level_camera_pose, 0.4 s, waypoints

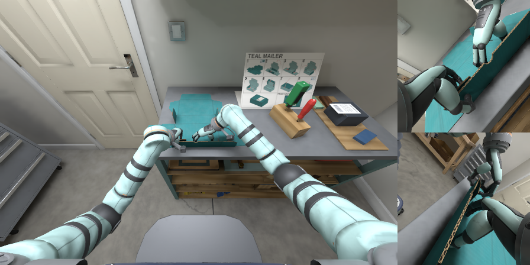R 25 530 371, -1 100 1, -100 -1 2, 68, tips 13 -1 105, 18 80 105, 4 79 106. L -87 506 352, 10 99 6, -16 8 -98, 14, tips 14 -21 91, 15 -57 91, 5 -37 63. Base. Head 0 46. Camera 545, 0 78 63, 100 0 0
R506633343499600501400499502068t500500500i500500500m500500500 L478626338510599506484508402014t500500500i500500500m500500500 B500500500 E500500

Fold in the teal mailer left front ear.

R507635342500600500400500501070t502500500m502504501 L479626339510599506484508402027t499510500i499492500
